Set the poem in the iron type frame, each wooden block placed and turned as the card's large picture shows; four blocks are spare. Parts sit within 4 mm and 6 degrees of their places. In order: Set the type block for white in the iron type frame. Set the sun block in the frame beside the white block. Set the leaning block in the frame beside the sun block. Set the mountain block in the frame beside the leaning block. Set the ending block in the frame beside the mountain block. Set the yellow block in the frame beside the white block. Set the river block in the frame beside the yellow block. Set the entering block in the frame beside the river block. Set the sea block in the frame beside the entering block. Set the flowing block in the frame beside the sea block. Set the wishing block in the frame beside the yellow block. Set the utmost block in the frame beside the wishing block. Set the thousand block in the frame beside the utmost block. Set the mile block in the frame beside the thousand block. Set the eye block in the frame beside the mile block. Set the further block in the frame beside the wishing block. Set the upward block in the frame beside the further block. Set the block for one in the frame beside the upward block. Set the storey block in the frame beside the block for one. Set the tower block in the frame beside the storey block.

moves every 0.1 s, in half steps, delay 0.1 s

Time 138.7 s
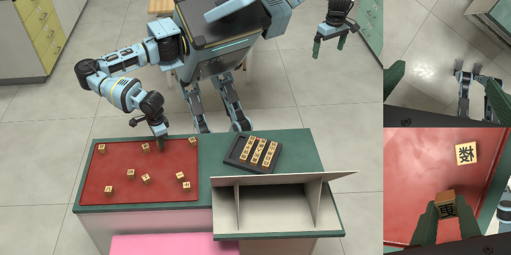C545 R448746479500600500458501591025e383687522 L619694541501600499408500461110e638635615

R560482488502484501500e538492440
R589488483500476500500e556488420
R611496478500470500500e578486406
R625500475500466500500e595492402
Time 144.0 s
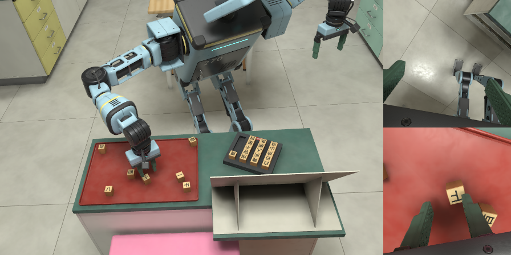C545 R438748444500600500412500452040e393687506 L619694541501600499408500461110e638635615

R493504497
hold
hold
R501522498
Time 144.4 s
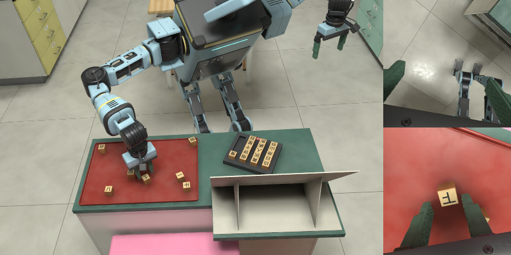C545 R436749443500600500414500450040e393688507 L619694541501600499408500461110e638635615

R500542496499498502500
R497538497
R499520497500500500460
R500508500
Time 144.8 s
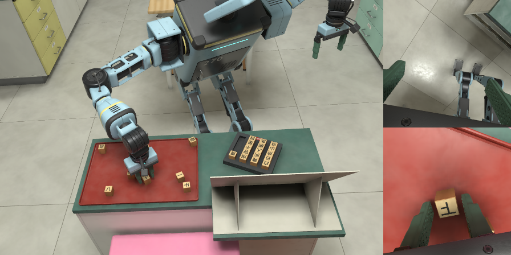C545 R436756442499600500414500449040e394689506 L619694540501600499408500461110e638635615

hold
hold
hold
hold
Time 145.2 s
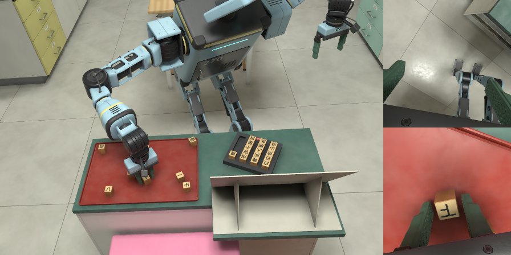C545 R436756442500600500414500449038e394689506 L619694541501600499408500461110e638635615

hold
hold
R500496500
R500480500
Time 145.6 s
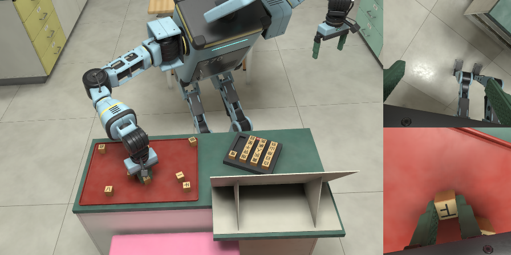C545 R436756442500600500414500449025e394689506 L619694541501600499408500461110e638635615

R502462501
R502450501
R503448499
R512458503500504500500
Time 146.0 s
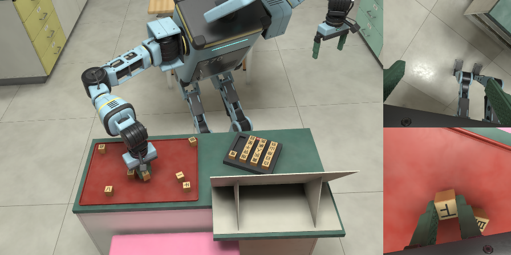C545 R436748442500600500414500449025e393688507 L619694541501600499408500461110e638635615

R527468508500510500500
R553480518500516500500e514490484
R579488525500524500500e521492477
R597496533500530500500e529494469
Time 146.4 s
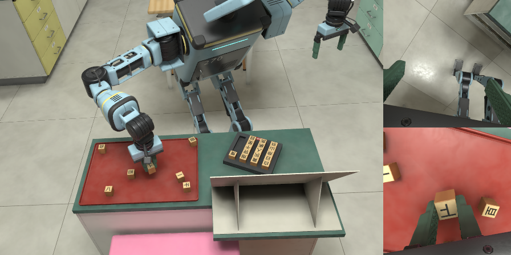C545 R445741445500600500410500457025e394686505 L619694541501600499408500461110e638635615

R609500536500536500500e540494461
R615500537500538500500
R616500539500538500500
R614500539500538500500
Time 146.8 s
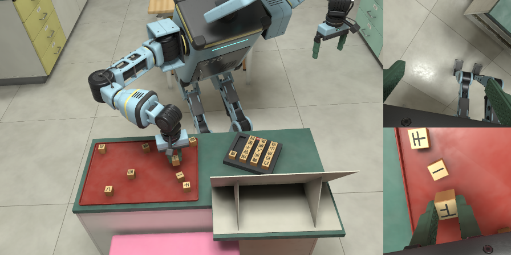C545 R468741453499600500402499482025e402685498 L619694541501600499408500461110e638635615

R615500537500538500500
R613500536500538500500
R614500539500538500500e585494457
R612500538498538499500e587492463
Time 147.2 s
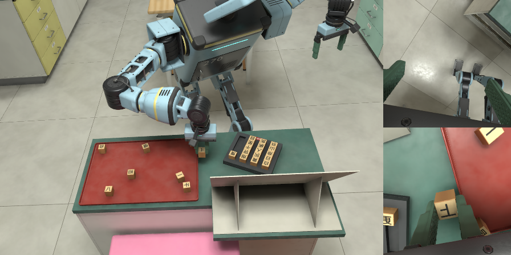C545 R493741461499600500401499511025e418685487 L619694541501600499408500461110e638635615

R612500538498536499500e592498467
R603506534500534500500e591504473
R590508530501530498500e581502482
R561512521499520497500
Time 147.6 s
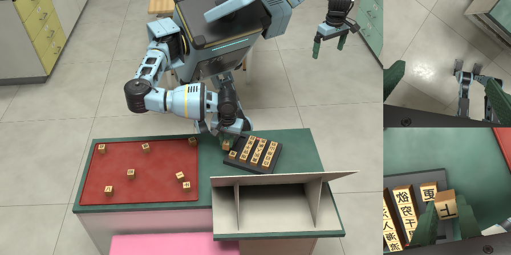C545 R516742469499600500407499536025e438684480 L619694541501600499408500461110e638635615

R536520512498512499500
R515534505500506500500
R504540502
R500528500
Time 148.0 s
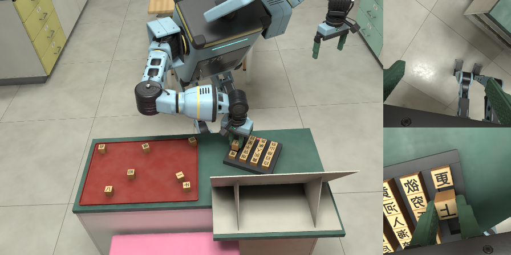C545 R523748472500600500410500544025e446686478 L619694541501600499408500461110e638635615

hold
hold
hold
R498502499
R497506497
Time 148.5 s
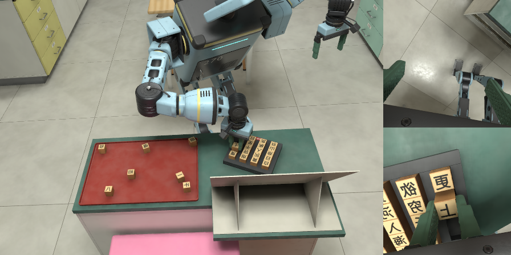C545 R523750472500600500410500543025e446688478 L619694541501600499408500461110e638635615

R498510495
R498510495
R499510497
R498512499
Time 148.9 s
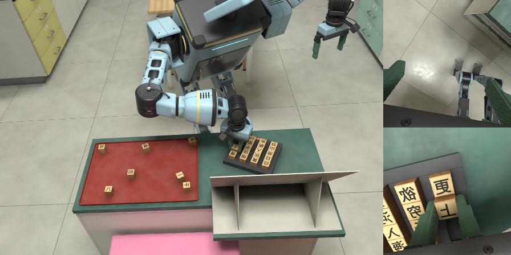C545 R523752471500600500410500543025e446689478 L619694541501600499408500461110e638635615

R498514499
R498510499
R500506500
hold
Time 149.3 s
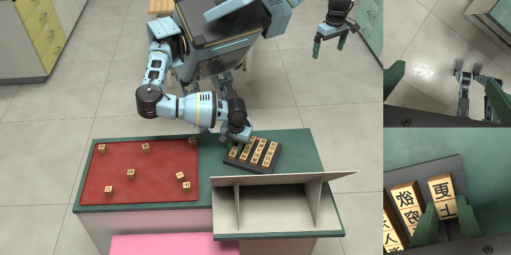C545 R523754471500600500410500543025e446690478 L619694541501600499408500461110e638635615

hold
R500500500500500500510
R500500500500500500508
hold
hold
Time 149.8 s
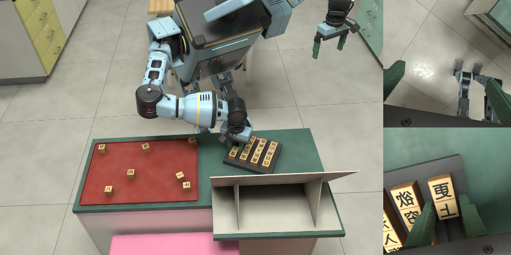C545 R523754471500600500410500543033e446691478 L619694541501600499408500461110e638635615

R500490500
R500468500
R497452497500498500507
R488458492500494500500
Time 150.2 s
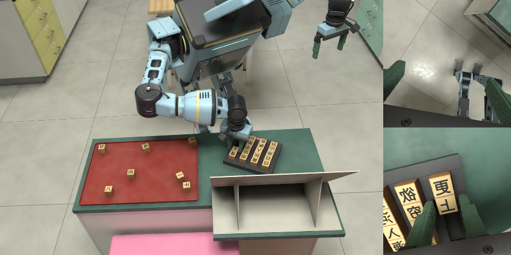C545 R523750471500600500410500543033e446689478 L619694541501600499408500461110e638635615

R470474484500488500500
R446488473500476500500
R427496463500466500500e434492514
R411500455500460500500e423492520
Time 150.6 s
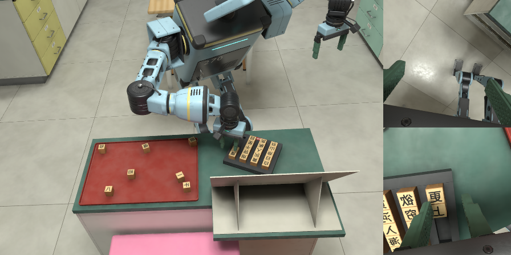C545 R514745466500600500405500531040e440686479 L619694541501600499408500461110e638635615

R401500451502456501500
R398500449502454501500
R400500448500454500500
R400506450500454500500
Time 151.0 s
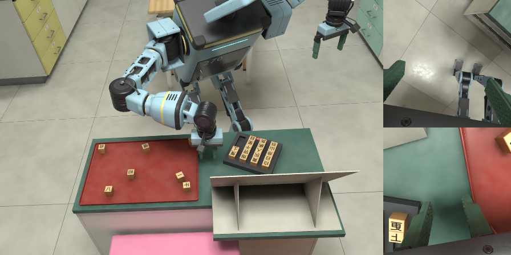C545 R493745455500600500400500499040e423686485 L619694541501600499408500461110e638635615

R401510451500456500500
R413512459500462500500e458500525
R429514463500468500500e469496519
R452514474500476500500
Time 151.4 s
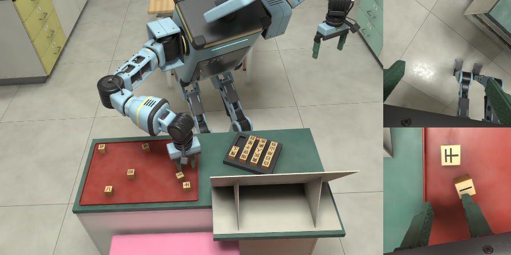C545 R473747445500600500405500469040e411687491 L619694541501600499408500461110e638635615

R473514488500486500500
R489508495
hold
hold
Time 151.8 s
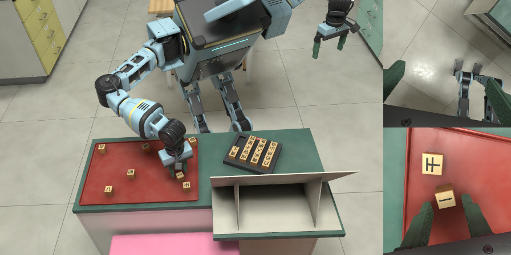C545 R468749443500600500408500460040e409687493 L619694541501600499408500461110e638635615

R504520502
R504538502
R502536501
R502520501500500500460
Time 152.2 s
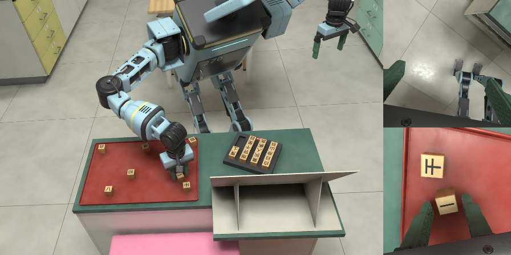C545 R468754443500600500408500460040e409689492 L619694541501600499408500461110e638635615

R502508501
hold
hold
R500498500
R500482500
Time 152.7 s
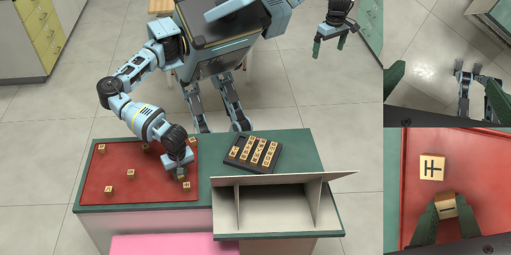C545 R468756443500600500408500460025e409689492 L619694541501600499408500461110e638635615

R500462500
R500450500
R502448501500498500500
R507458503502492501500
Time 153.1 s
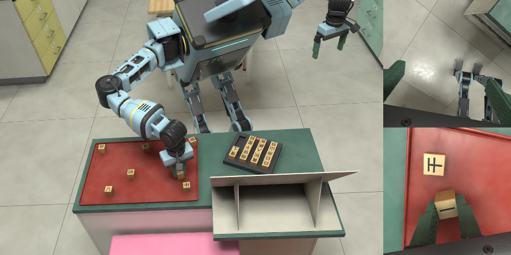C545 R468749443500600500408500460025e409688493 L619694541501600499408500461110e638635615

R516468509502482501500
R531482518500464500500
R545490527500450500500
R556494532500438500500e524492485
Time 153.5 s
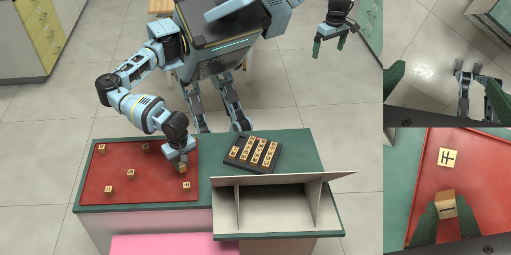C545 R472742445500600500415500447025e410686492 L619694541501600499408500461110e638635615

R564498538500428500500e527492484
R568500539501424498500e532496482
R565502540503426499500
R566500539503424499500
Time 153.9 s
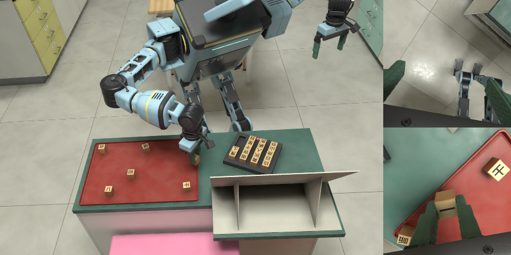C545 R485741453500600500452500412025e416684488 L619694541501600499408500461110e638635615

R566500539500424500500
R568500539500424500500
R565500540501426498500e550494481
R565500540501426498500
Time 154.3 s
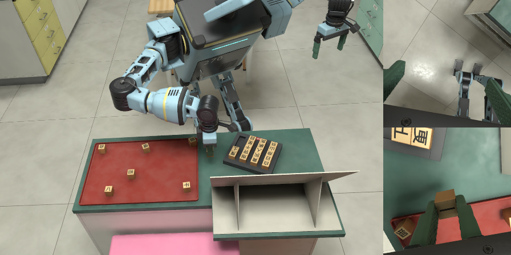C545 R500741462499600500507500400025e425685484 L619694541501600499408500461110e638635615

R566498539501426498500
R566500539502426501500
R566502539500426500500
R560504536501432498500
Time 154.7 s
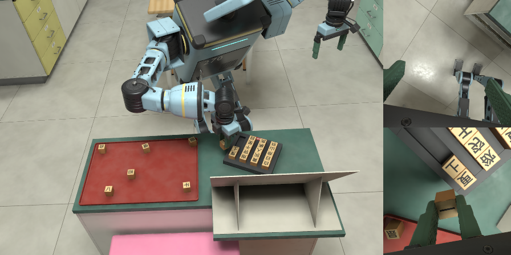C545 R514741470500600500559500420025e437684480 L619694541501600499408500461110e638635615

R551508532501442498500
R537514521500458500500
R521520512500474500500
R508532506e507508499
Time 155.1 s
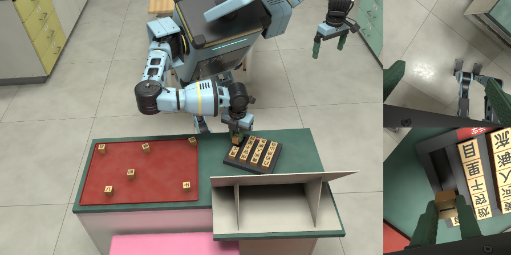C545 R525743477500600500588500452025e447686478 L619694541501600499408500461110e638635615

R501540503500498500500
R500528500
hold
hold
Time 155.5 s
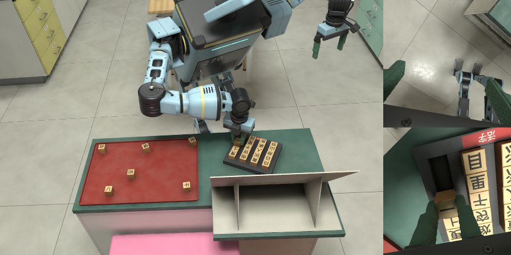C545 R526750478500600500590500457025e449688478 L619694541501600499408500461110e638635615

hold
R499502497
R496504494
R497506492
R498508495
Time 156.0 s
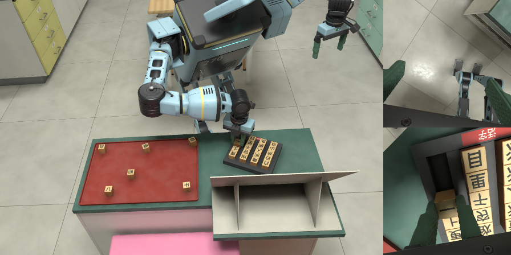C545 R526751477500600500590500456025e449689478 L619694541501600499408500461110e638635615

R499512497
R498512499
R498512499
R498510499
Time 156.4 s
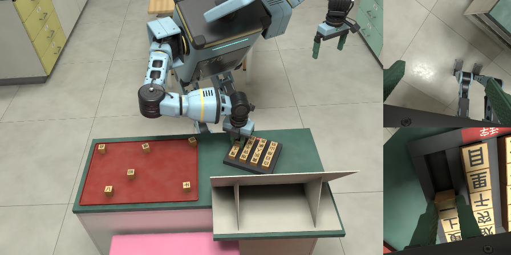C545 R525753476500600500590500456025e448690478 L619694541501600499408500461110e638635615

R500508500
hold
hold
R500500500
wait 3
R500500500500500500510
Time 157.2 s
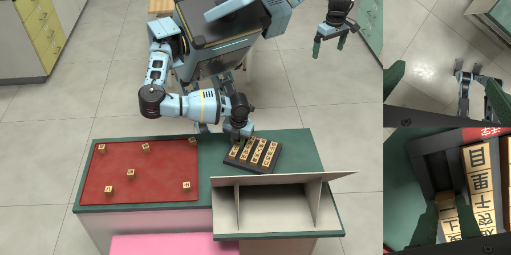C545 R525754476500600500590500456025e448690478 L619694541501600499408500461110e638635615

R500500500500500500508
hold
hold
R500494500
R500472500
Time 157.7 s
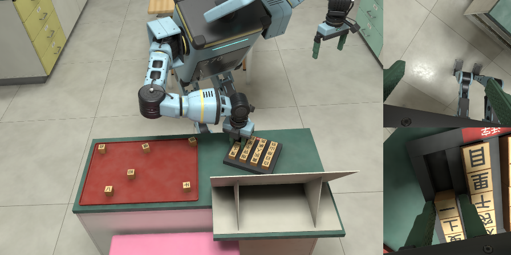C545 R525754476500600500590500456033e448690478 L619694541501600499408500461110e638635615

R496454500500500500507
R488458501500504500500
R471472507500512500500
R447488511500524500500
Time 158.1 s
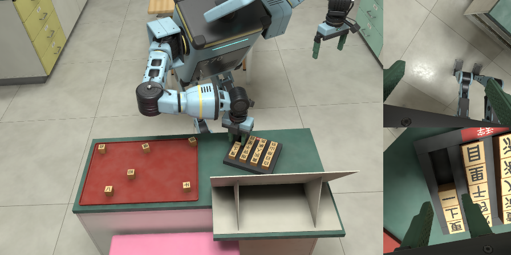C545 R524746477500600500590500455040e447687478 L619694541501600499408500461110e638635615

R426496517500534500500
R409500522500540500500
R399500525500544500500
R396504526500546500500e400496541
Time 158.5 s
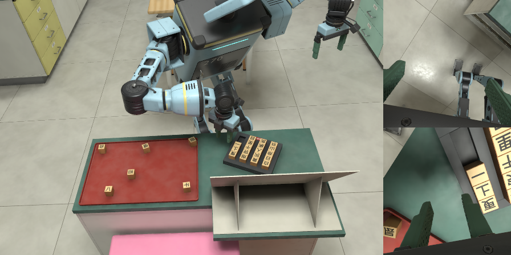C545 R509745480500600500577500436040e432687481 L619694541501600499408500461110e638635615

R402506524502544501500
R409510522502540501500
R426514519502534501500
R450516513499522502500
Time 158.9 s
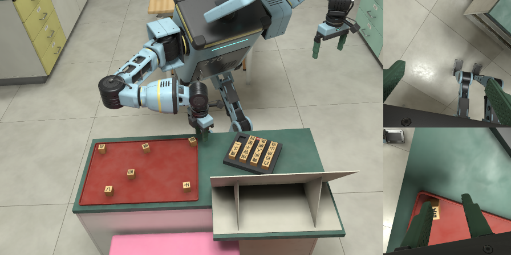C545 R488746485500600500552500415040e410687492 L619694541501600499408500461110e638635615

R471514507499512502500
R488508503
R496502500502502501500
hold
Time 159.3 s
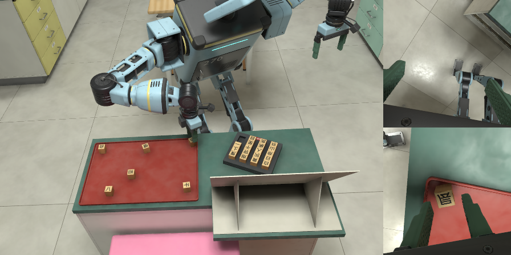C545 R480749487500600500542500409040e403688497 L619694541501600499408500461110e638635615

R500500500500500500500
R500506500
R498528504
R498542505
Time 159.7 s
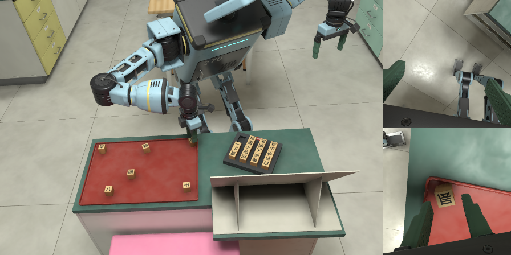C545 R480749487500600500541500409040e403688497 L619694541501600499408500461110e638635615

R500534504
R502516501500500500460
R500506500
R500502500
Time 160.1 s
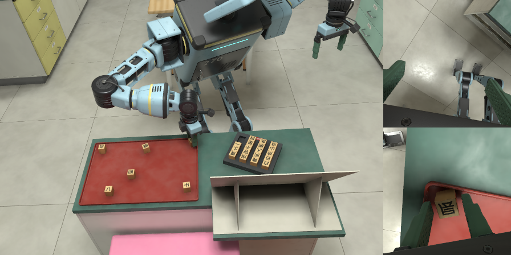C545 R480756488500600500542500409040e404691497 L619694541501600499408500461110e638635615

hold
R500494500
R500478500
R500460500
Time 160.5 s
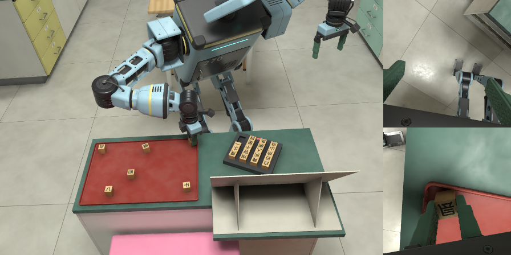C545 R480756488500600500541500409025e404691497 L619694541501600499408500461110e638635615

R500448500e495476502
R504450500500498500500e501474498
R516460498500494500500
R532472497500488500500
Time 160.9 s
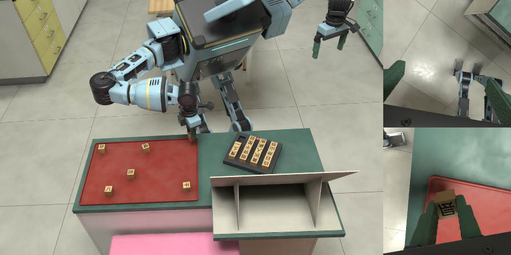C545 R480746488500600500542500409025e403687497 L619694541501600499408500461110e638635615

R556482492500478500500
R578490492500468500500
R599496490500460500500
R608498490500456500500
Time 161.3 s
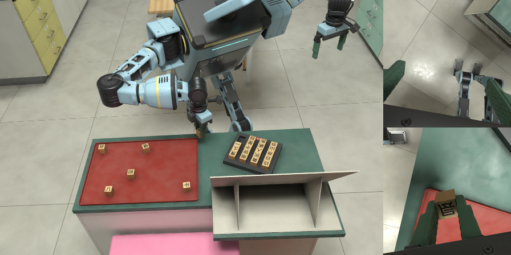C545 R492741487500600500556500417025e414685489 L619694541501600499408500461110e638635615

R612500489500454500500e614494457
R610502490499454497500e611494469
R596506491499460497500
R580510492501468498500
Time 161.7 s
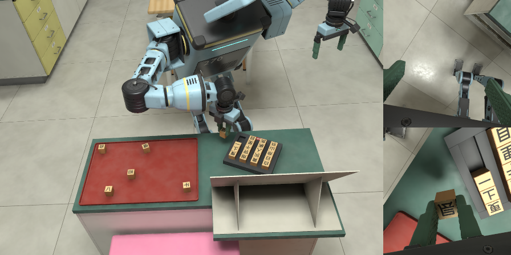C545 R515741485499600500580501441025e438684480 L619694541501600499408500461110e638635615

R555514494500476500500
R532520497498486499500
R512534499
R502540501
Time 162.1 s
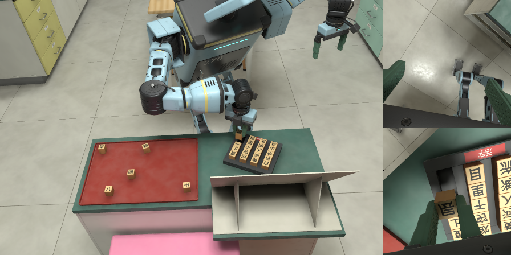C545 R528744483500600500590500457025e451686478 L619694541501600499408500461110e638635615

R498526499
hold
hold
hold
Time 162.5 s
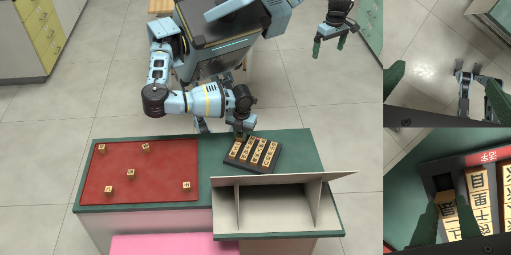C545 R529750483500600500590500457025e451689478 L619694541501600499408500461110e638635615

R498502499
R497506497
R498508495
R499510497
R500512500
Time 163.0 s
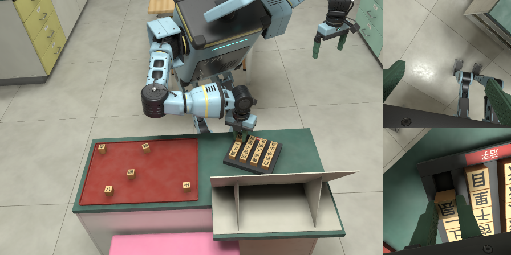C545 R528751483500600500590500457025e451690478 L619694541501600499408500461110e638635615

R500512500
R499512497
R499508497
hold
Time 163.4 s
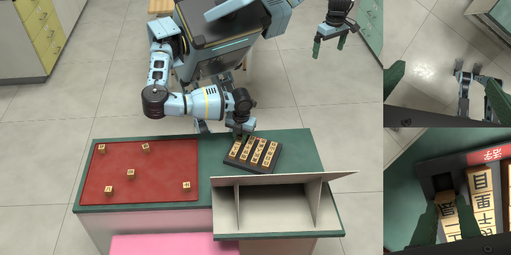C545 R528754482500600500590500457025e451691478 L619694541501600499408500461110e638635615

hold
R500500500500500500510
R500500500500500500508
hold
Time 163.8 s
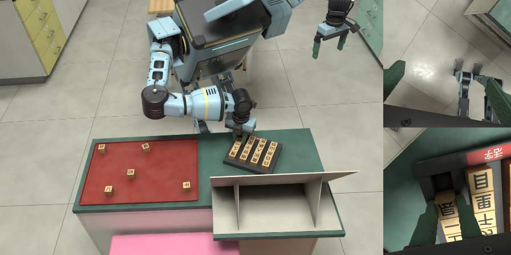C545 R528754482500600500590500457033e451691478 L619694541501600499408500461110e638635615

hold
R500496500
R500474500
R498454499500500500507
